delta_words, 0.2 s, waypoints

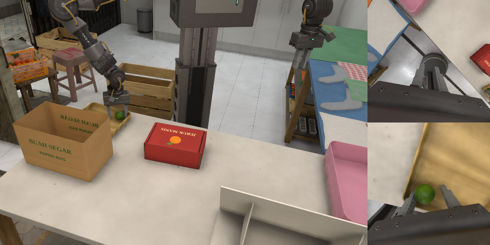R -259 743 1094, 0 100 0, -97 0 -25, 60. L 464 411 1012, 0 100 0, -96 0 -27, 22. Base. Camera 1533, 3 57 82, 100 -6 0

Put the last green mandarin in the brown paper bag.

R down 1 close 5 L right 0 B500500500
